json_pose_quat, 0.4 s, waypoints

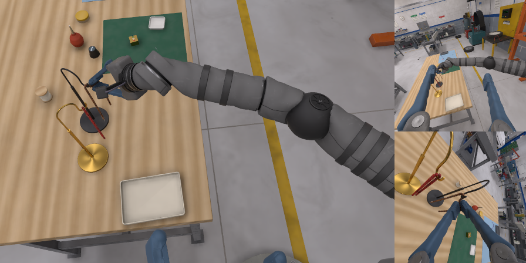R 871 63 1083, 73 37 -57, 64 -6 77, 2. L 328 139 1423, 71 -64 -29, -70 -62 -36, 124. Camera 316 167 1791, 34 -27 -90, -66 -75 -3
{"right": {"position": [0.871, 0.063, 1.083], "rotation": [0.167, 0.589, 0.663, 0.430], "gripper": 0.002}, "left": {"position": [0.328, 0.139, 1.423], "rotation": [0.102, 0.682, -0.425, 0.587], "gripper": 0.124}}

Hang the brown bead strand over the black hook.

{"right": {"gripper": 0.038}}
